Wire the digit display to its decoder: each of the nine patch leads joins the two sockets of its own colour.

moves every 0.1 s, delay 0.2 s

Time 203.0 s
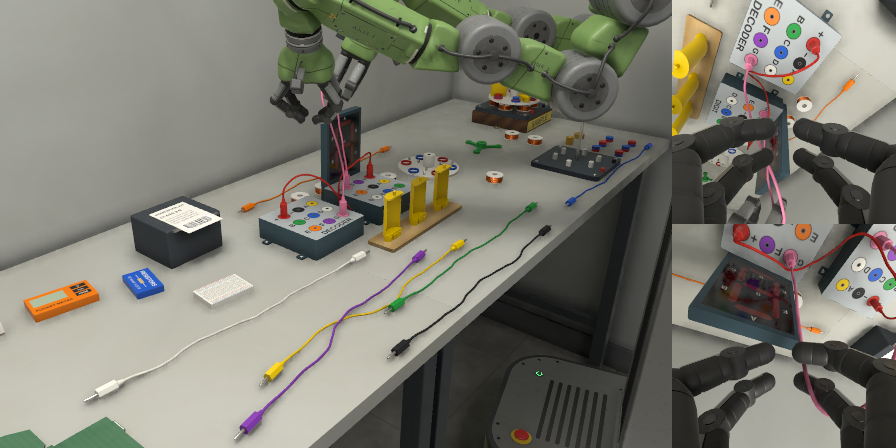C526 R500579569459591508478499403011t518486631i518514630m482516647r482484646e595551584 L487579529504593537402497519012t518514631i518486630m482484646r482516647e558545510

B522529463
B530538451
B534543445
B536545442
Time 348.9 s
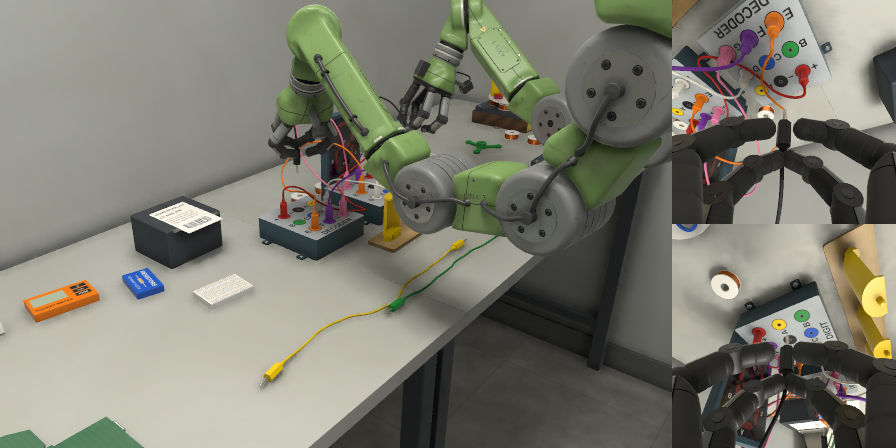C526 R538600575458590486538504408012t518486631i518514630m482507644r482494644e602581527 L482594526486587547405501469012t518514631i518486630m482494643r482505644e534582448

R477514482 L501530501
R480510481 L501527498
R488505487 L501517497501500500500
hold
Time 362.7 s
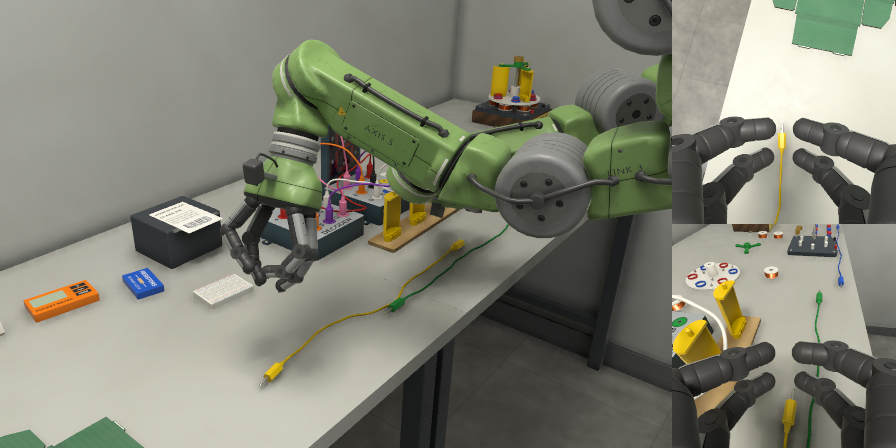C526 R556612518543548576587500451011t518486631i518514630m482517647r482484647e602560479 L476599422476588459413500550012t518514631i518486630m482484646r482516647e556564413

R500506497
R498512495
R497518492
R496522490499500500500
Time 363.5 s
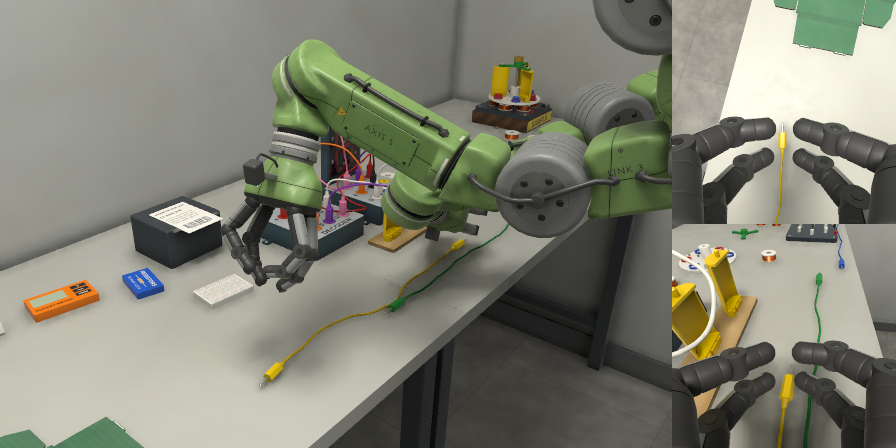C526 R554622513544548576587499450011t518486631i518514630m482517647r482484647e598566477 L476599422477588459413500550012t518514631i518486630m482484646r482516647e556564413

R500513496
R500511498
hold
R501501500
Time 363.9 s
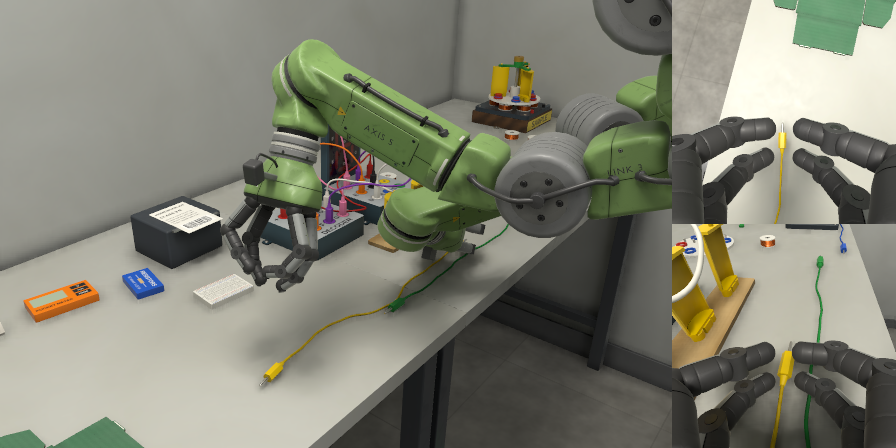C526 R553630511544548576587499450011t518486631i518514630m482517647r482484647e595570476 L476599422477588460413500550012t518514631i518486630m482484646r482516647e556564413

hold
Rr500499500
Rm500491500r500509499
Rm500478490r500521491
Rr500519492
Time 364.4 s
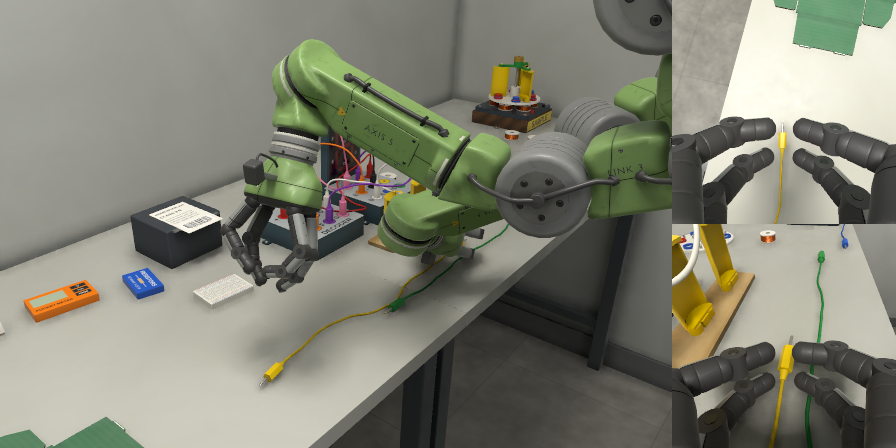C526 R552631511543549576587500450011t518486631i518514630m482516647r482484647e595571476 L476599422477588460413500550012t518514631i518486630m482484646r482516647e556564413

Rm500485490r500513493
Rm500487492
hold
hold
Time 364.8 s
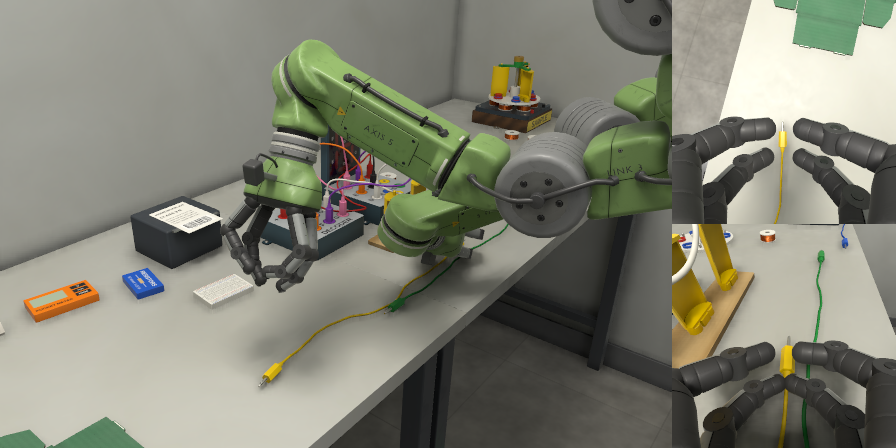C526 R552631511544549576587500450011t518486631i518514630m482507644r482494643e595571476 L476599422477588460413500550012t518514631i518486630m482484646r482516647e556564413

hold
hold
hold
hold
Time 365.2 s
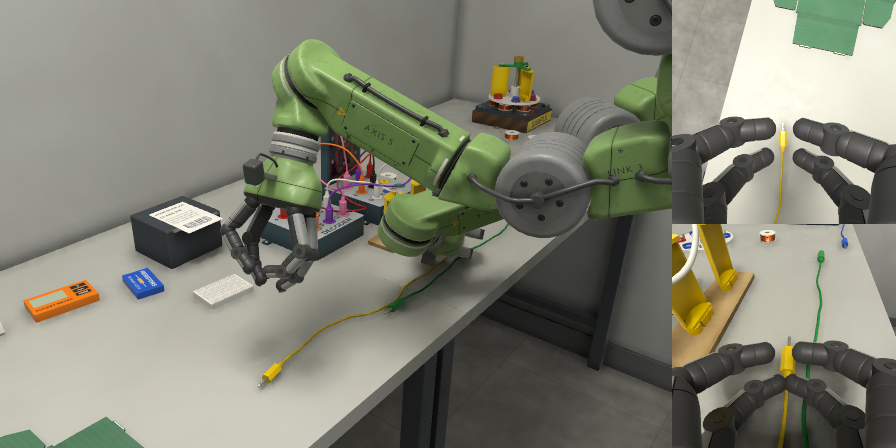C526 R552631511543549576587500450012t518486631i518514630m482507643r482494643e595571476 L476599422477588460413500550012t518514631i518486630m482484646r482516647e556564413

hold
hold
R502500501
hold
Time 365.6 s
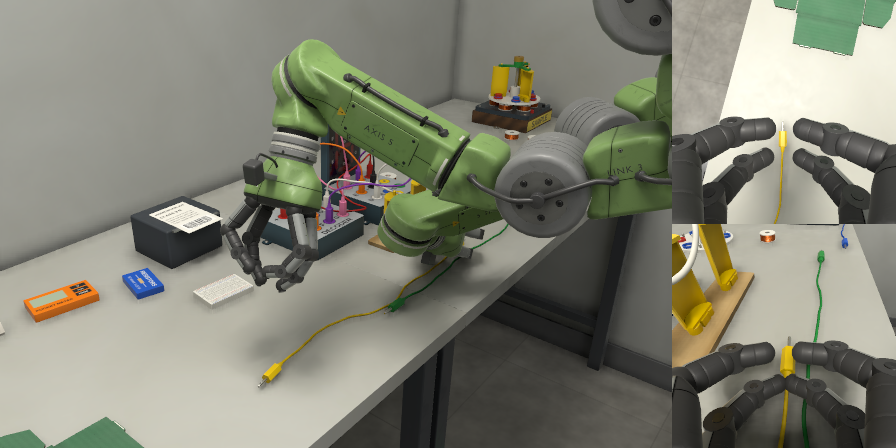C526 R552631511544549576587500450012t518486631i518514630m482507643r482494643e595571476 L476599422477588460413500550012t518514631i518486630m482484646r482516647e556564413

hold
hold
hold
R501492501496500502500
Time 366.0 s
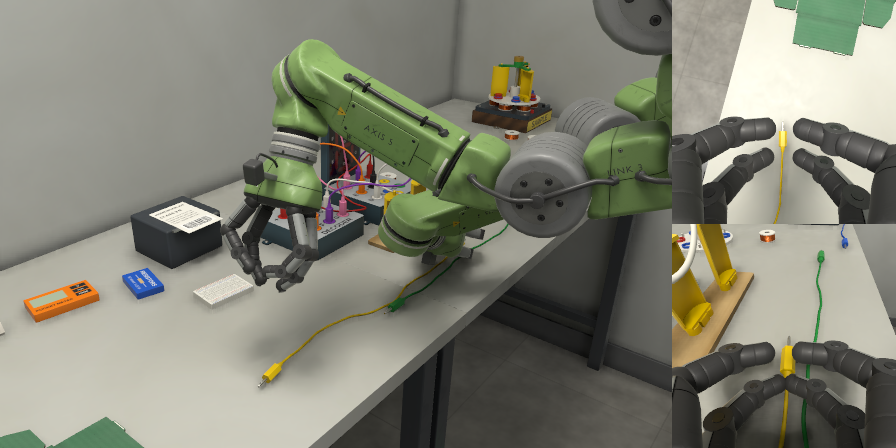C526 R553632511544549576587500450012t518486631i518514630m482507643r482494643e595571476 L476599422477588460413500550012t518514631i518486630m482484646r482516647e556564413

R501483501493500505500 L501500500499500501500
R500477499489500507500 L502502500496500502500
R498476497486500507500 L502504500493500504500
R495476495485500508500 L501506500491500505500
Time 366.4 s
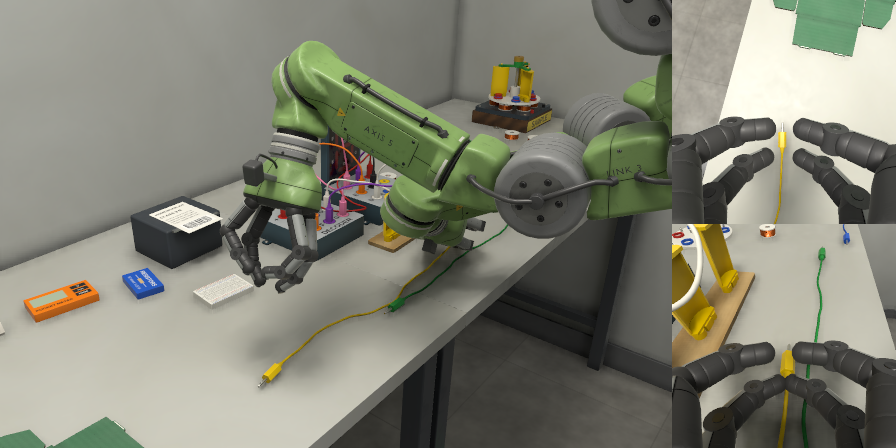C526 R552626511540559570587500451012t518486631i518514630m482507643r482494643e601568478 L476599422476587457413500550012t518514631i518486630m482484646r482516647e557564413

R493479493486500508500 L501508500490500506500
R491480491486500508500 L500509500489500507500
R491481491485501508500 L500509500488500507500
R492482491485501508500e505489505 L501509500487500507500
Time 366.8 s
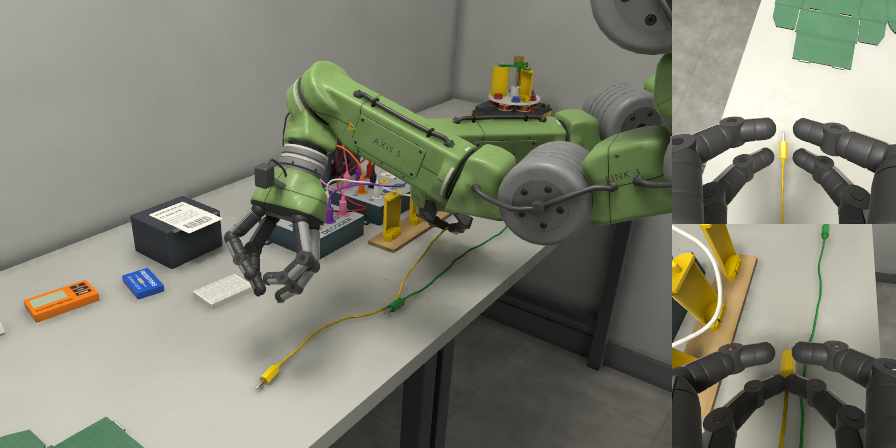C526 R549618508532575557587500451012t518486631i518514630m482507643r482494643e605565480 L476602421470579447413500550012t518514631i518486630m482484646r482516647e558567413

R492482491485500508500 L501510499487500507500
R492483491485500508500 L501511499488500507500
R493485492485500508500 L501513500489500507500
R495488494485500509500 L502516501488500507500
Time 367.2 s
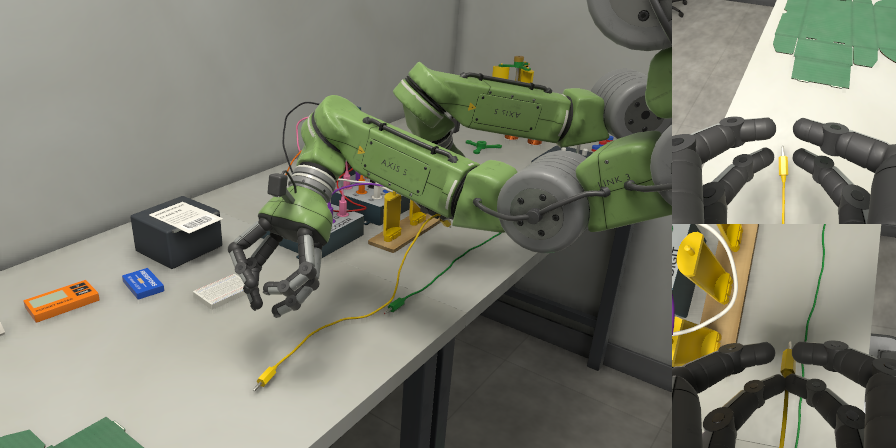C526 R544610503520591536587500450012t518486631i518514630m482507643r482494643e608561482 L475607421461562432413500549012t518514631i518486630m482484646r482516647e559571415

R497491496486500508500 L502516501489500506500
R499495498491500505500 L501510500494500504500
hold
L501499500500500500500
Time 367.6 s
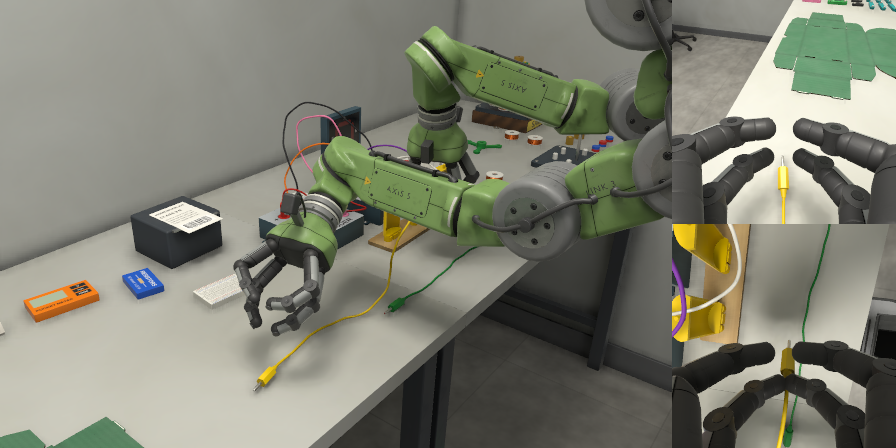C526 R542606501510598519587500451012t518486631i518514630m482507643r482494643e611562484 L475612421457549424413500549012t518514631i518486630m482484646r482516647e559574417

hold
hold
hold
hold
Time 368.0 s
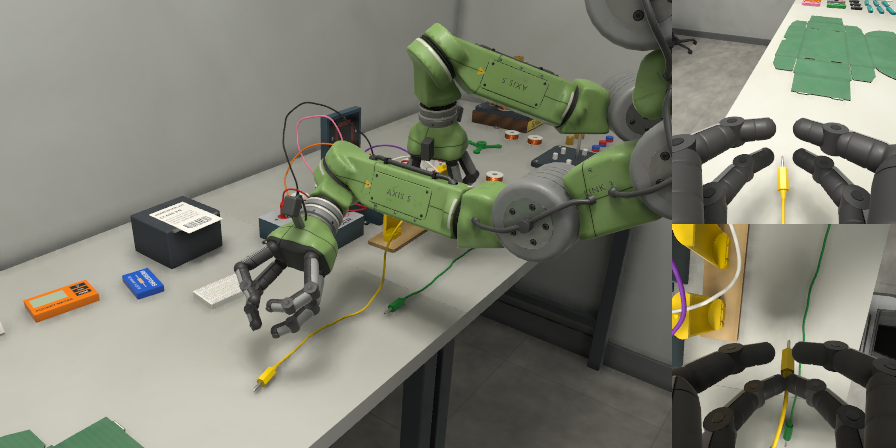C526 R542606500510598518587500451012t518486631i518514630m482507643r482494643e611562484 L475612421457548424413500549012t518514631i518486630m482484646r482516647e559574417

L502500500
hold
hold
hold
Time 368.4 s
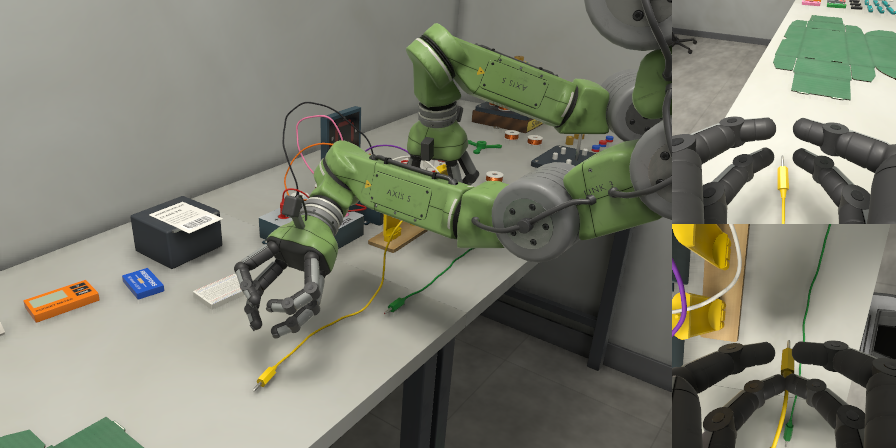C526 R542606500510598518587500450012t518486631i518514630m482507643r482494643e611562484 L475613421457548424413500549012t518514631i518486630m482484646r482516647e559574417

L502505502500499500500
L502513504
L502522506500498500500
L503528507
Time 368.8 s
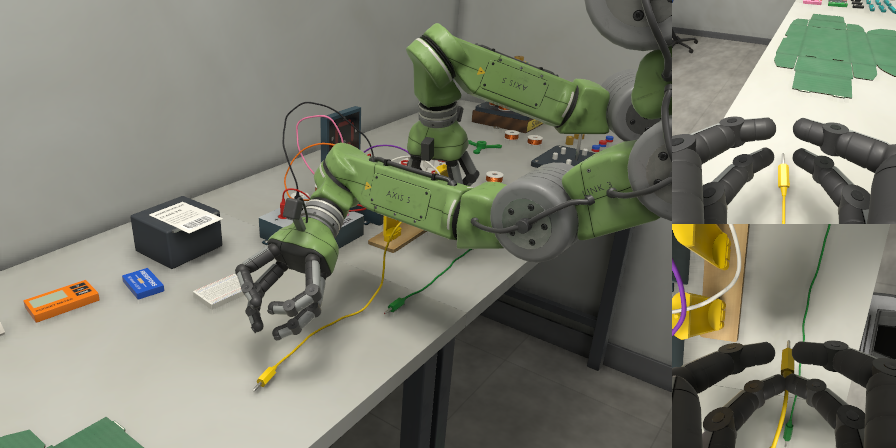C526 R542606500510598518587500450012t518486631i518514630m482507643r482494643e611562484 L475614422457548423413500548012t518514631i518486630m482484646r482516647e558574417

L504527507501498500500
L503523506
L503519504
L503514502
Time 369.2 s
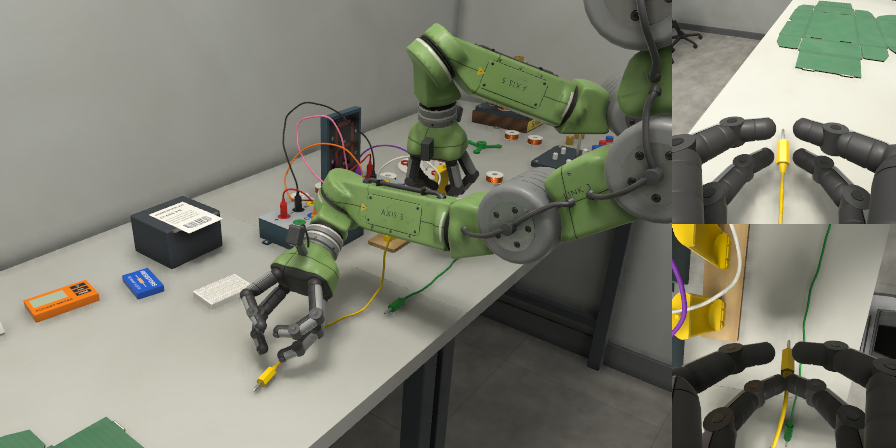C526 R542606500510598518587500450012t518486631i518514630m482507643r482494643e611562484 L476627425460548422411500546012t518514631i518486630m482484646r482516647e555577421

L502508501
hold
hold
hold
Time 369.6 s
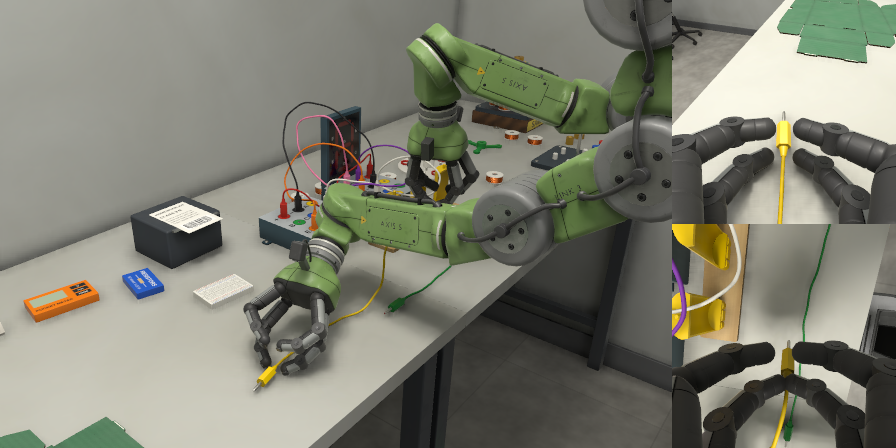C526 R542606500510598518587500451012t518486631i518514630m482507643r482494643e611562484 L477631426460549422411500546012t518514631i518486630m482484647r482516647e555579422

Lm500502500r500483494
Lm500521492
hold
hold
hold
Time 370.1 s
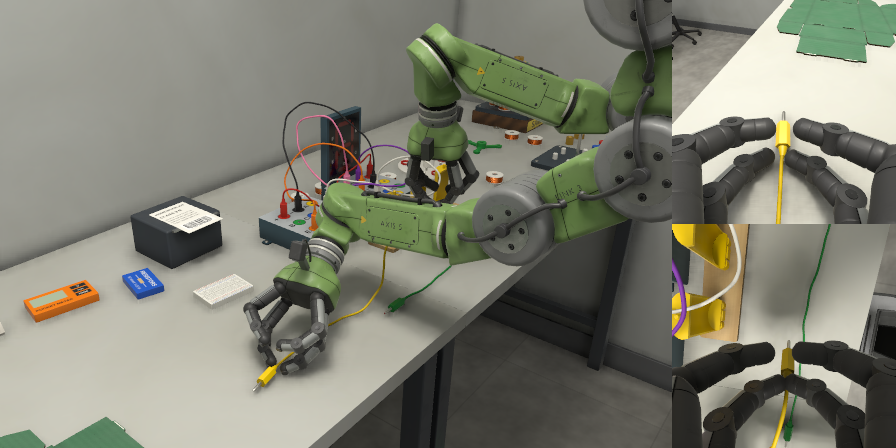C526 R542606500510598518587500450012t518486631i518514630m482507643r482494643e611562484 L477631426460549422411500546012t518514631i518486630m482490645r482505643e555579422

hold
hold
hold
hold
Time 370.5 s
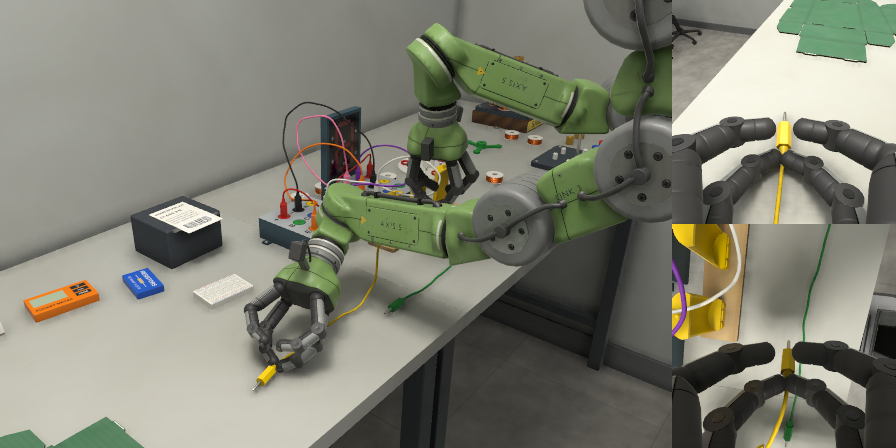C526 R542606500510598518587500450012t518486631i518514630m482507643r482494643e611562484 L477631426460549422411500546012t518514631i518486630m482492645r482505643e555579422

L501492499504499499500
R501499501 L500484500508498498500
R501495508498502502500 L499476507509497497500
R500490517497504504500 L498470516509497498500
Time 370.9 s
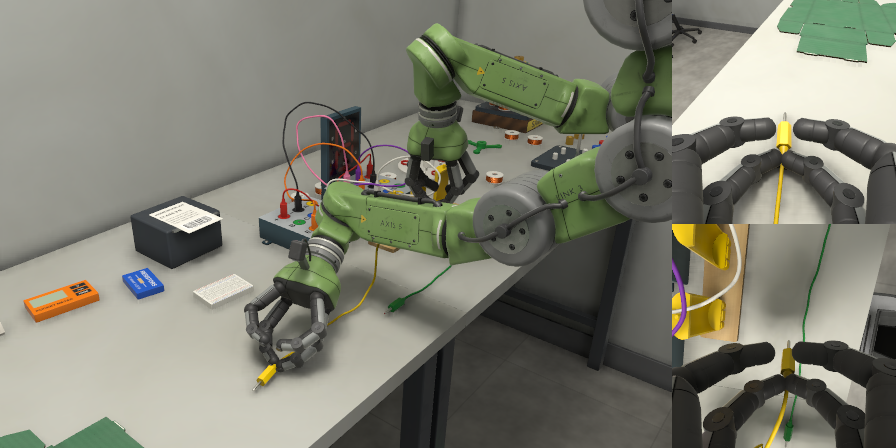C526 R542606500510598518587500450012t518486631i518514630m482507643r482494643e611562484 L477630426461551423411499545012t518514631i518486630m482492645r482505643e555578421

R499485526495505505500 L497468526507498499500
R499482532494506506500 L497468534505498499500
R499480535493507508500 L496467539503499499500
R499480536493507508500 L496467540502499499500
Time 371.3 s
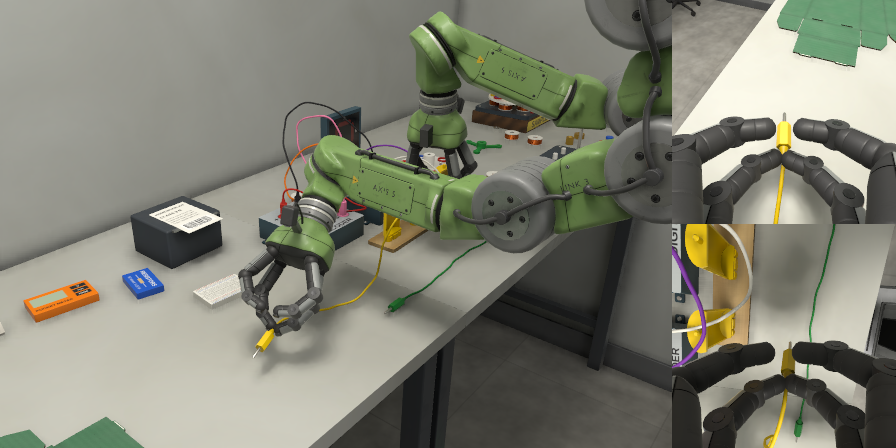C526 R541601509505599512584502445012t518486631i518514630m482507643r482494643e611561488 L476617434465562430409496542012t518514631i518486630m482492645r482505643e551571426

R499479537493507508500 L497467540502499499500
R499479537493507508500 L496467539503499499500
R499479535494507507500 L496468538504499499500
R498480533495506506500 L496469536506499499500
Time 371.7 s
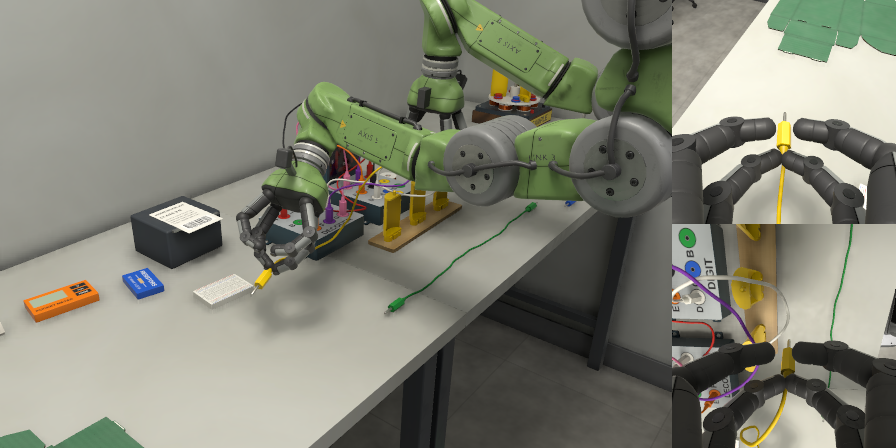C526 R540594523495600502578505437012t518486631i518514630m482507643r482494643e610559493 L474605450467565431409496540012t518514631i518486630m482492645r482505643e546563435

R498482530496505505500 L496472532509498498500
R499483528497504504500 L497475528512497497500
R499484525498502503500 L497477525515496497500
R498485523499502502500e495495509 L497478522517495497500e488478505
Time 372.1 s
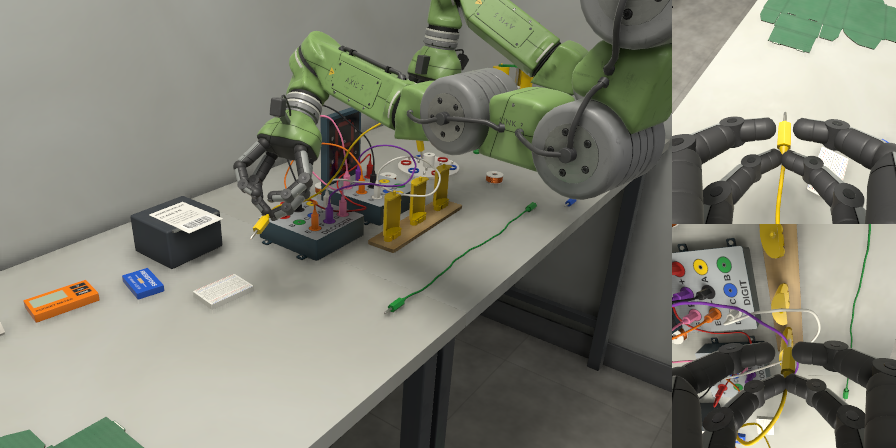C526 R539586537486599494571506430012t518486631i518514630m482507643r482494643e606555501 L472592466470571436408495538012t518514631i518486630m482492645r482505643e540551445

R498485522e495498508 L497479521518495496500e488478503
R498485522499501501500e494498509 L497480521518496496500e488481502
R498485523e494498511 L497480522518496496500e488485502
R498484524499501501500 L498480522518496496500e488487501
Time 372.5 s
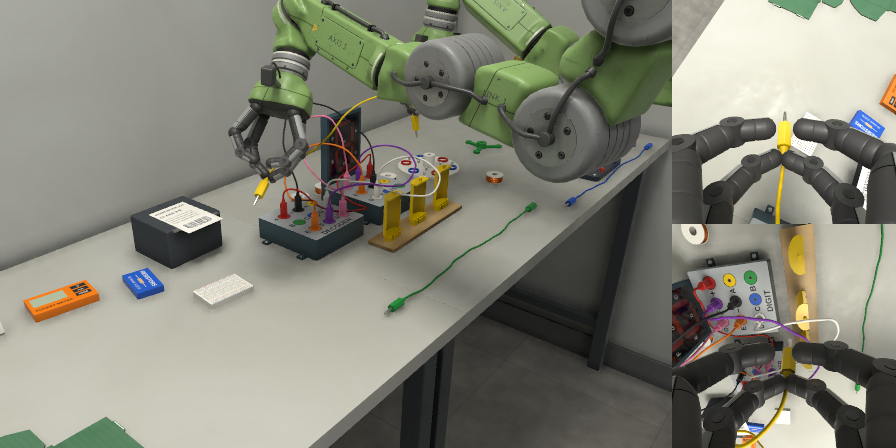C526 R538579549482598493569507428012t518486631i518514630m482507643r482494643e602550510 L471582478479587456405492529012t518514631i518486630m482492645r482505643e534540448

R498485524498502501500e494493512 L498480522518495496500e488487500
R498485523 L498480522518495496500
R498485522499501501500e494492511 L497481522518496496500e488491499
R498484522499501502500e496496510 L497481522518496496500e489490499
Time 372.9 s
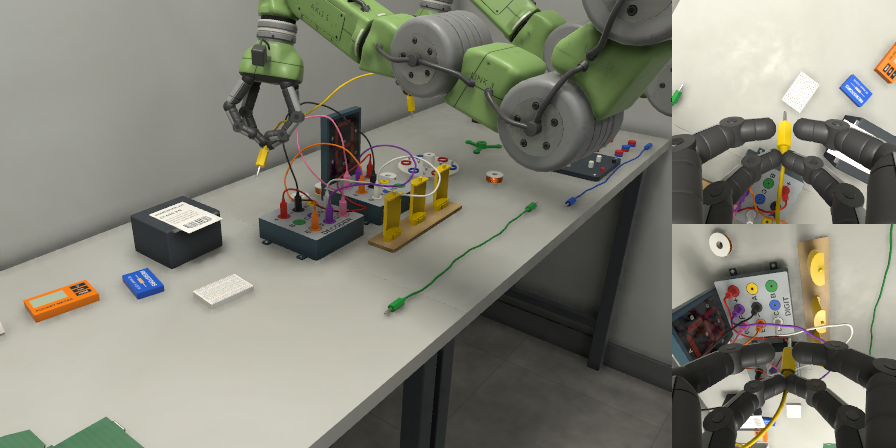C526 R537573559480598491567507426012t518486631i518514630m482507643r482494643e599546516 L470575488486596476403491521012t518514631i518486630m482492645r482505643e531535449

R499485522499501501500e496497510 L498481522518495496500e490492498
R499485522499501501500 L499482520517495496500e490497499
R499490513 L500488512511498498500
L500496503
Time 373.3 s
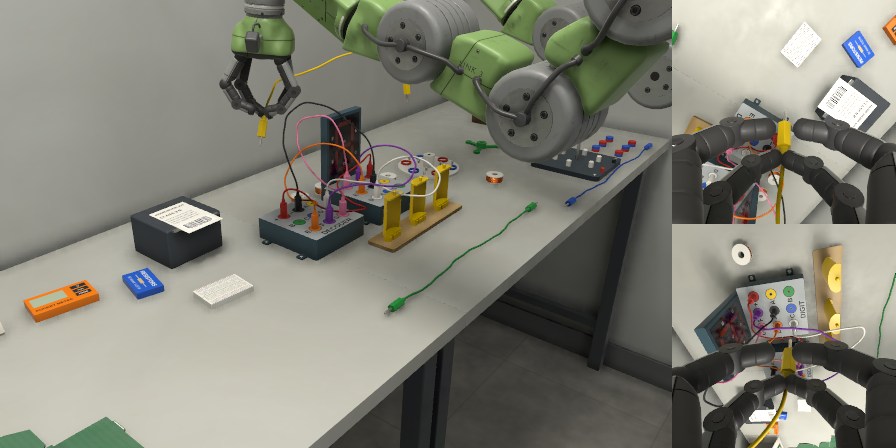C526 R536566570478597490566507425012t518486631i518514630m482507643r482494643e596539525 L469566501494600505401494511012t518514631i518486630m482492645r482505643e525531448

hold
L501499498500500500500
hold
R501499499
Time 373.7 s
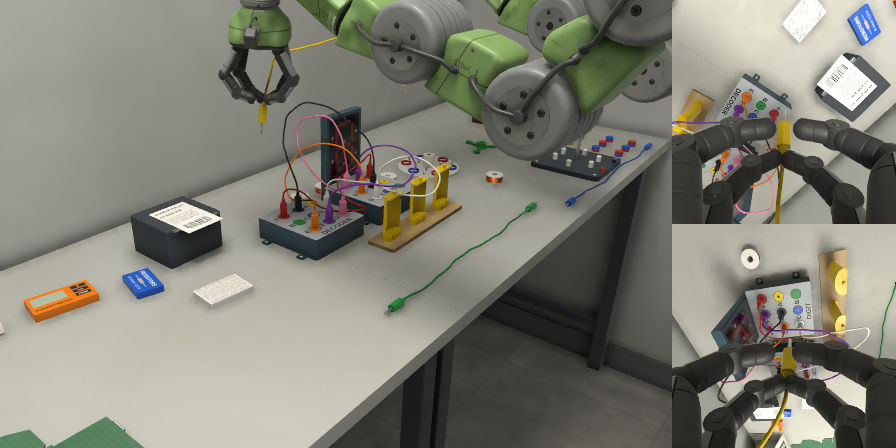C526 R536565573477597489565507425012t518486631i518514630m482507643r482494643e595538526 L469564503495599511401494510012t518514631i518486630m482492645r482505643e525531448

hold
hold
L501500498
hold
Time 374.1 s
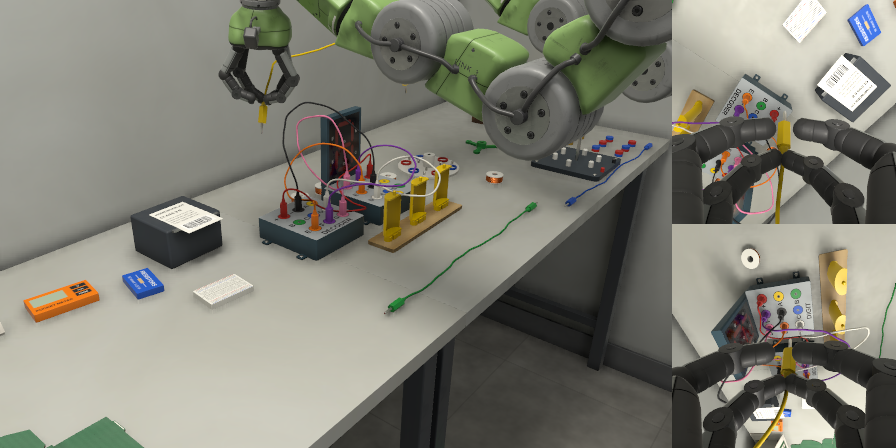C526 R536565573477597489565507425012t518486631i518514630m482507643r482494643e595538526 L469564503495599511401494510012t518514631i518486630m482492645r482505643e525531448

hold
hold
hold
hold
R501503499e499503501 L501503499e498504501
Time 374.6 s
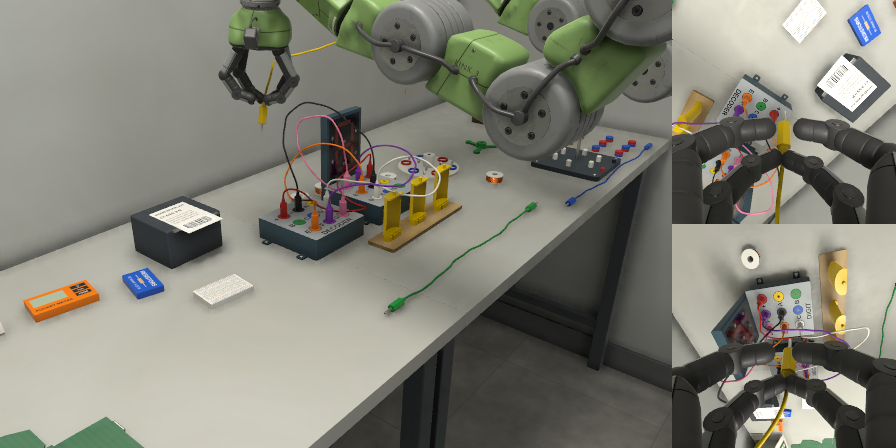C526 R536565573477597489565507425012t518486631i518514630m482507643r482494643e595538526 L469565503495599511401494510012t518514631i518486630m482492645r482505643e525531448

R501510498e499510501 L501511499e498511501
R501518499e498518501 L501519498e499518501
R500524499e498524502 L501524499e499523501
R500524499e498524501 L500523499e498524501
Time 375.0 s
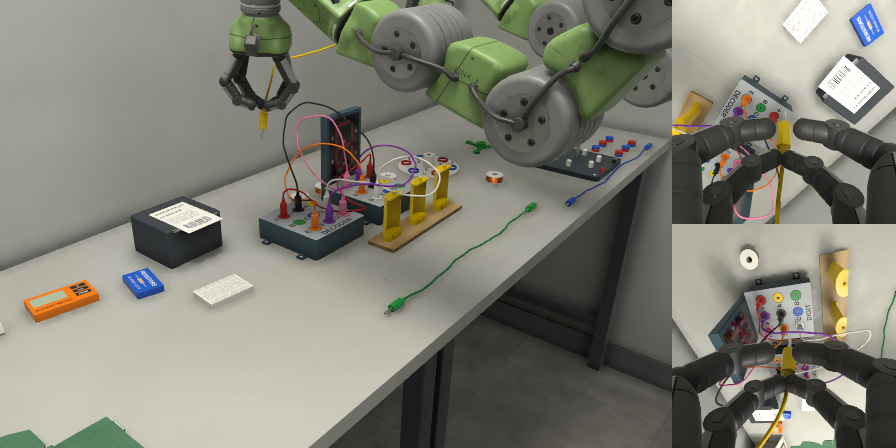C526 R536568572477597489565507425012t518486631i518514630m482507643r482494643e596540526 L469568503495599511401494510012t518514631i518486630m482492645r482505643e525534448

R501523499e499523501 L501522499e498523501
R502521499e499522502 L501521498e499522501
R502519498e498521502 L501520498e498521501
R501519498e498521502 L501520499e498521501
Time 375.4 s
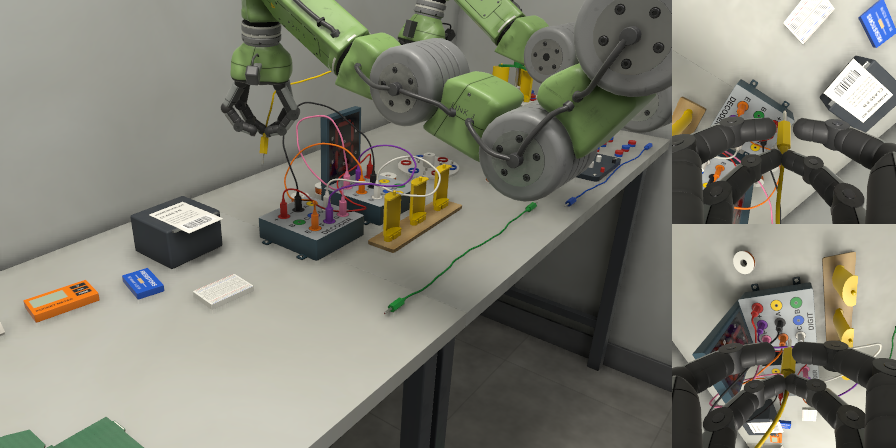C526 R536581573477597489565507425012t518486631i518514630m482507643r482494643e596553526 L469580503495599511401494510012t518514631i518486630m482492645r482505643e525546447

R500519499e498520502 L501519499e498520501
R500515499e498516502 L501515499e498517502
R501507499e497510502 L501507499e498509502
Re498503502
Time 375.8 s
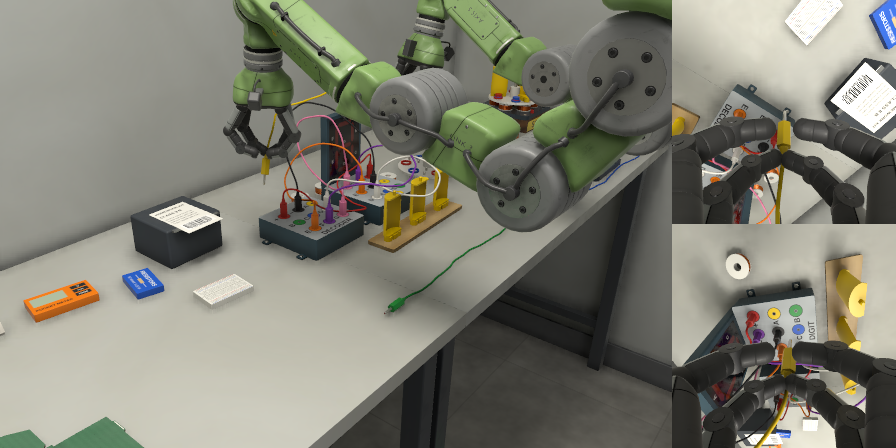C526 R536589573477597489565507425012t518486631i518514630m482507643r482494643e596561526 L469588503495599511401494510012t518514631i518486630m482492645r482505643e525555448

Re498500502 Le498500501
L501499498
hold
hold
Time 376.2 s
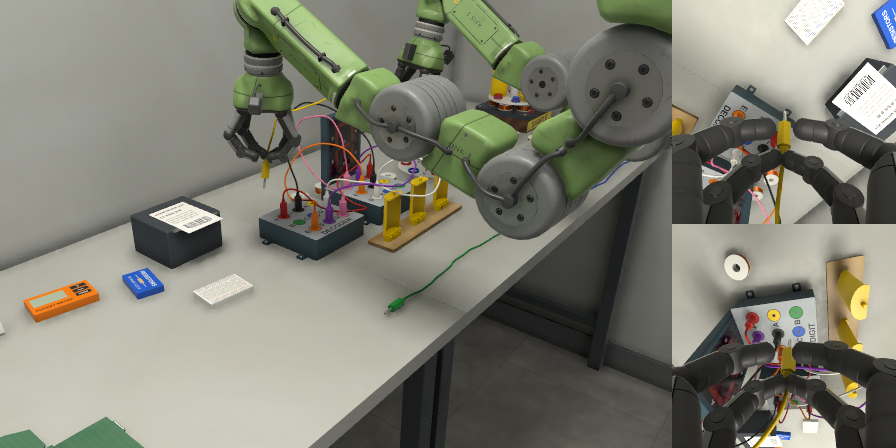C526 R536589573477597489565507425012t518486631i518514630m482507643r482494643e595562526 L469589503495599511401494510012t518514631i518486630m482492645r482505643e525556448

hold
hold
R501500499499501500500 L504500503502499500500
R501503500499501501500 L509501510505499499500
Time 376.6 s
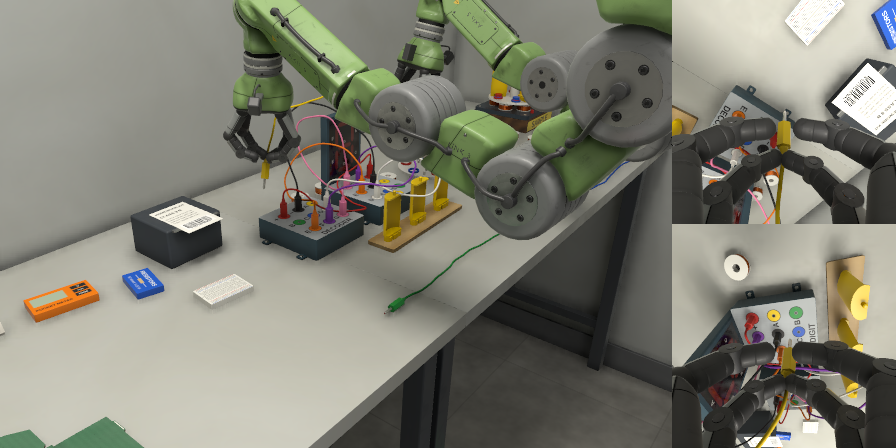C526 R536589573477597489565507425012t518486631i518514630m482507643r482494643e595562526 L469589503495599511401494510012t518514631i518486630m482492645r482505643e525556448

R500507503498502504500e502509504 L517504525510498498500e500507502
R500511505497504506500 L524507538514496497500
R500513507496504506500 L528508544516496497500
R499515507496504506500 L528509544517496497500
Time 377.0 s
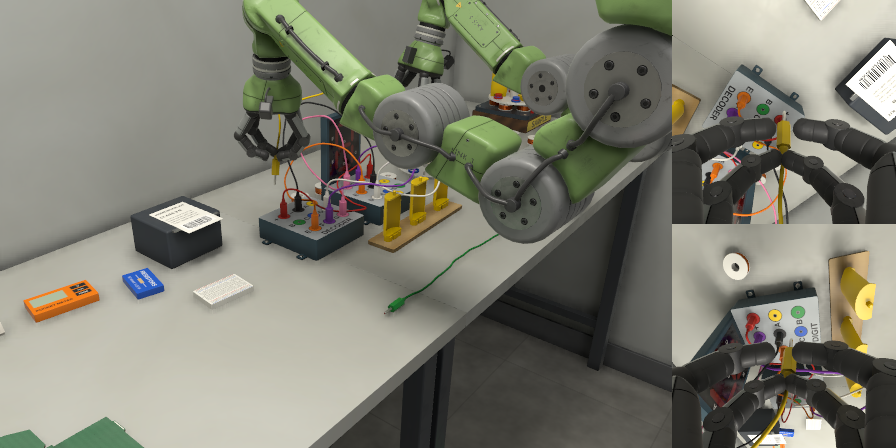C526 R535592574472595487562508422012t518486631i518514630m482507643r482494643e597566528 L475591514498597524400496506012t518514631i518486630m482492645r482505643e527560449

R497518506497504506500e504516504 L523514541515496497500
R496522504498503505500 L518520536513497497500
R493524501498502503500 L511525527510498498500
R492524500499501502500 L505529518507499499500
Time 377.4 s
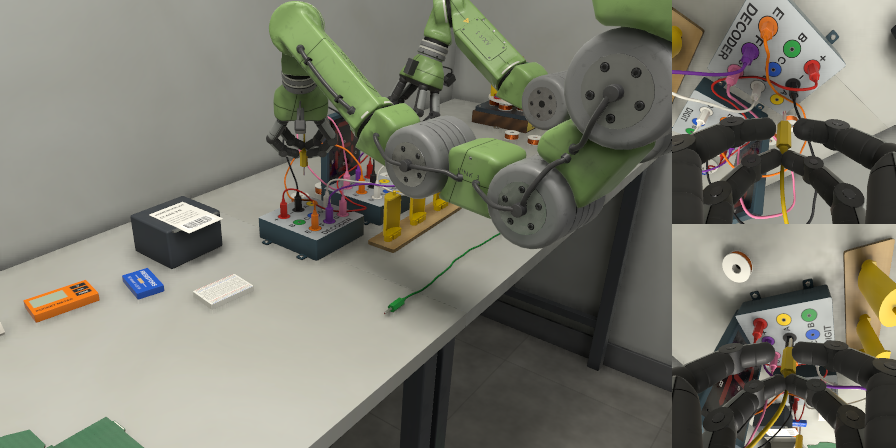C526 R534601577464592484558508419012t518486631i518514630m482507643r482494643e598573529 L486597532501590543400500500012t518514631i518486630m482492645r482505643e531573452

R493523498 L502532508
R494518497 L501530501502499500500
R497510497 L501518498
L501506498
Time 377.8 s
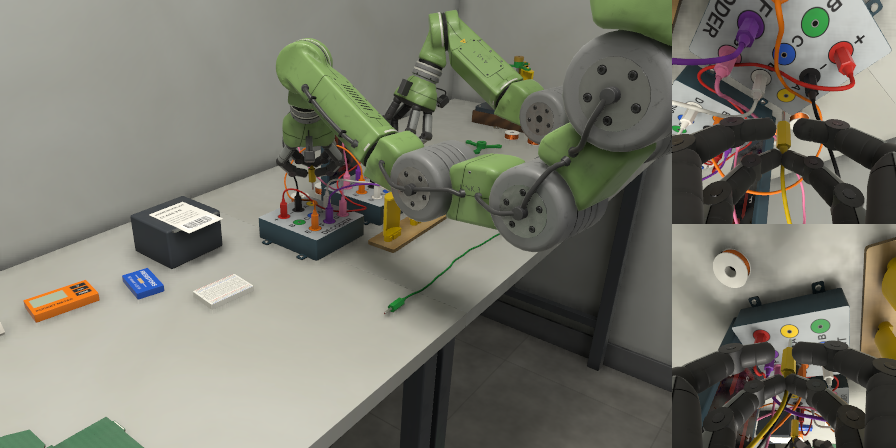C526 R530611577462591483557508418012t518486631i518514630m482507643r482494643e598579529 L487610538501588548400502499012t518514631i518486630m482492645r482505643e533580451

L500500498
hold
hold
hold
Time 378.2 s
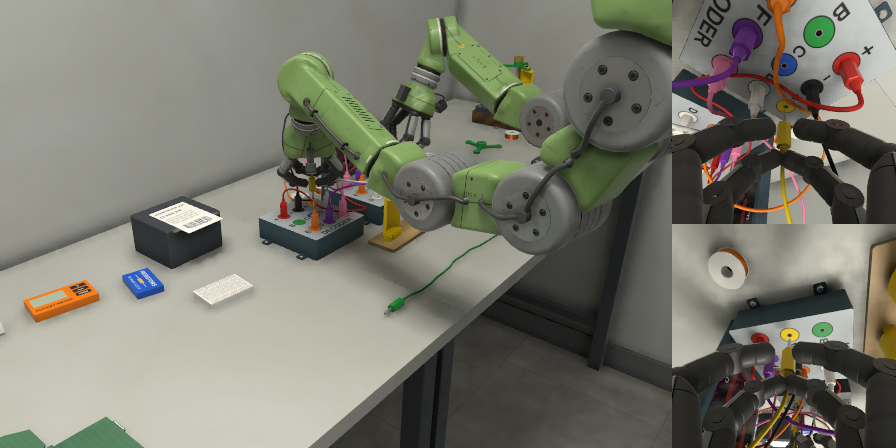C526 R530611577462591483557508418012t518486631i518514630m482507643r482494643e598580529 L487612538501587549400502499012t518514631i518486630m482492645r482505643e534582451

R500499498 L500499498
R500498497
hold
hold
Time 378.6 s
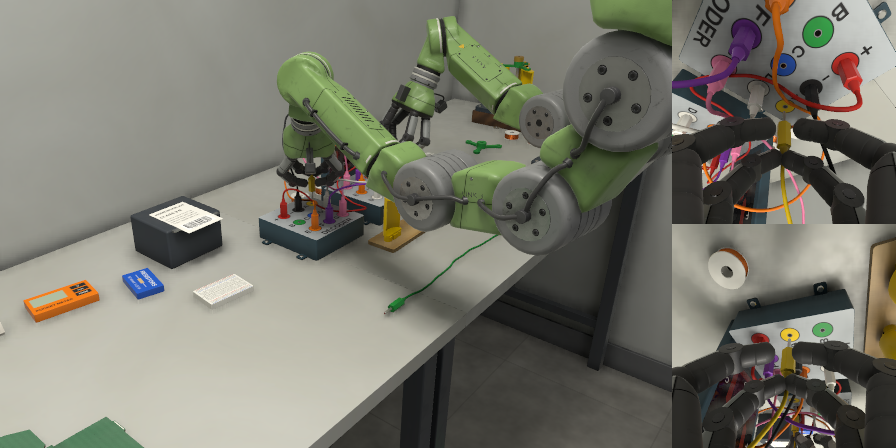C526 R530611577462591483557508418012t518486631i518514630m482507643r482494643e598580529 L487612537501587549400502499012t518514631i518486630m482492645r482505643e534582451

hold
L500503500500501501500
L500506501
L500505501500501501500
hold
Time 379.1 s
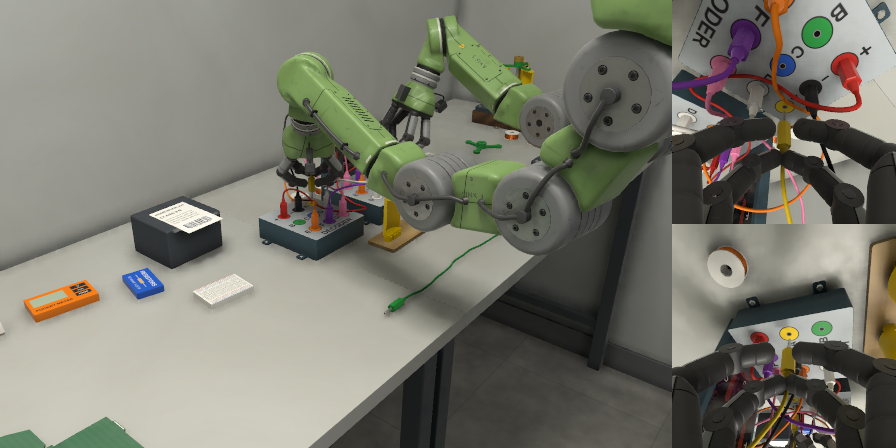C526 R530611577462591483557508418012t518486631i518514630m482507643r482494643e598580529 L487612538500587549400501499012t518514631i518486630m482492645r482505643e534582451

hold
hold
hold
hold
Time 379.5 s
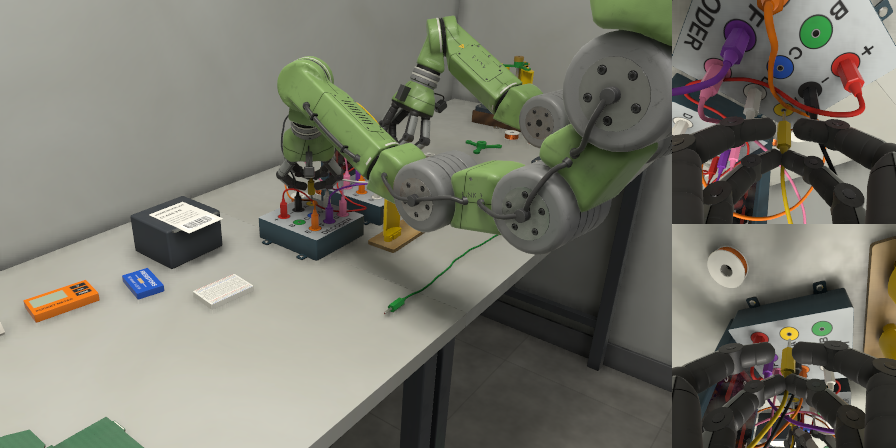C526 R530611577462591483557508418012t518486631i518514630m482507643r482494643e598580529 L487614538500587549400500500012t518514631i518486630m482492645r482505643e534582451

hold
R500503500499501501500 L501500498
R500507501498501501500 L501500498501499500500
R500506500 L501500499
R498504497 L501500500
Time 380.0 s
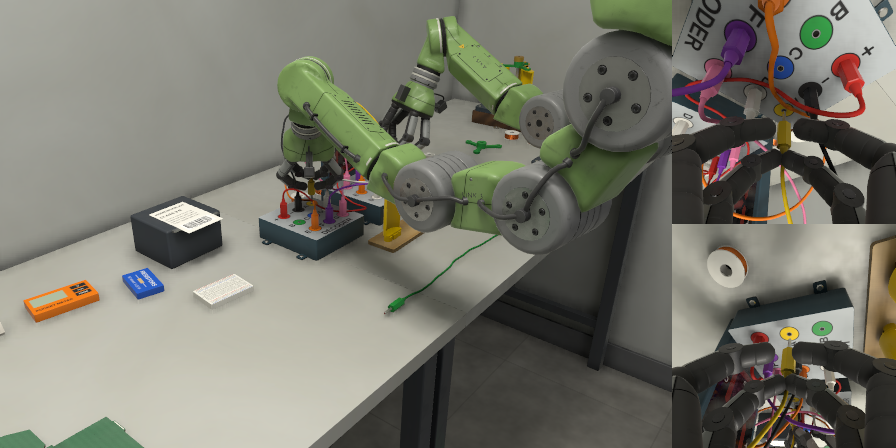C526 R530612577462591483556508418012t518486631i518514630m482507643r482494643e598580529 L487614538500587549400500500012t518514631i518486630m482492645r482505643e534582451

R497503496 L501501501
R497502497 L500502501
R499502498 L500502500
R501502498 L500502499
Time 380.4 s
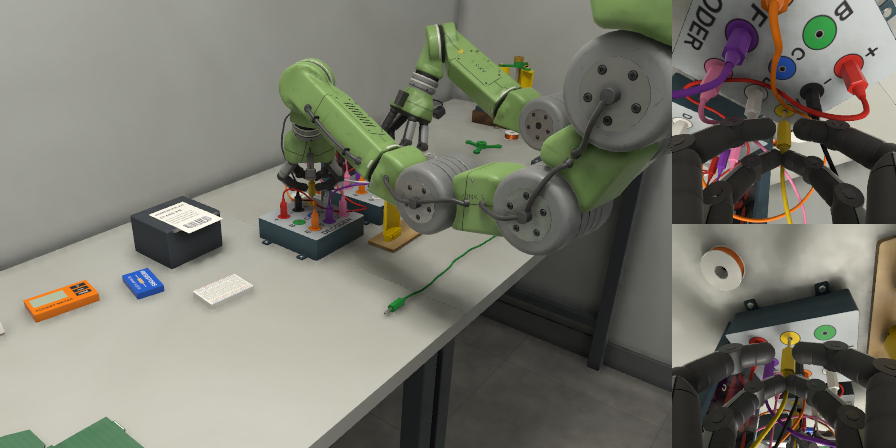C526 R529614577461590482556507417012t518486631i518514630m482507643r482494643e598581529 L487614538500587549400500499012t518514631i518486630m482492645r482505643e534583450

hold
hold
R500499499
hold
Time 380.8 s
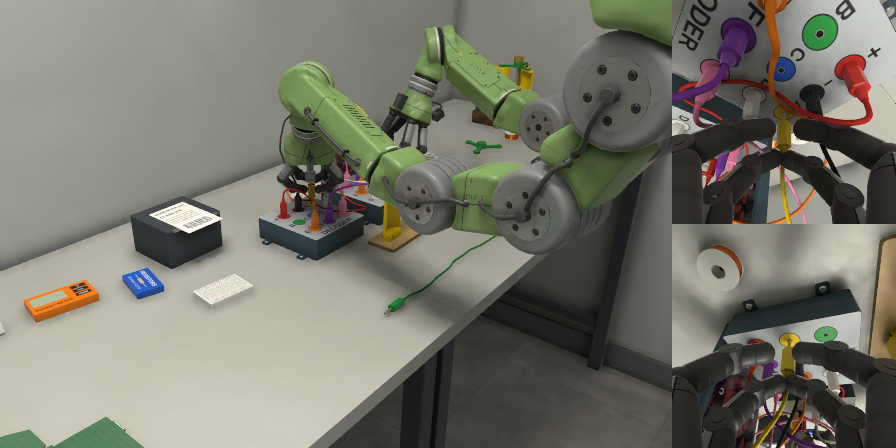C526 R529616576461590482556507417012t518486631i518514630m482507643r482494643e598582529 L487615539500587549400500499012t518514631i518486630m482492645r482505643e534583451

hold
R501499499
L501500499
R501502499 L501503499
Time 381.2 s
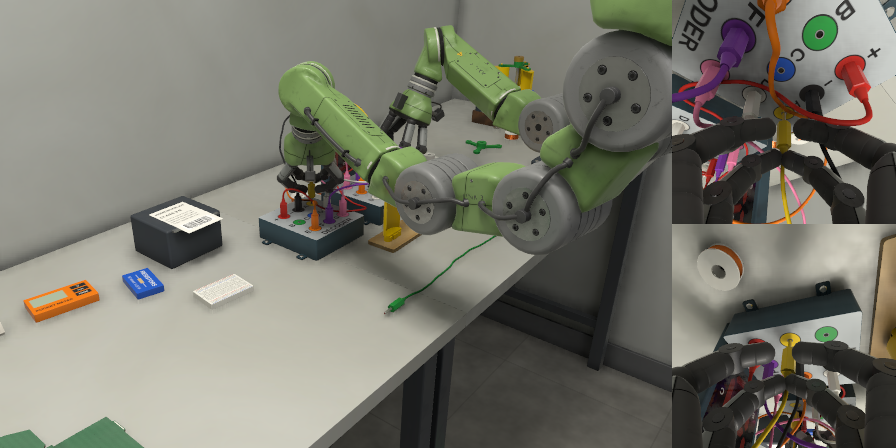C526 R529616576461590482556507417012t518486631i518514630m482507643r482494643e598582529 L487615539500587549400500499012t518514631i518486630m482492645r482505643e534583451

R501505499 L501506498
L500505498
Rm500486493
R500502499m500486492 Lm500513493
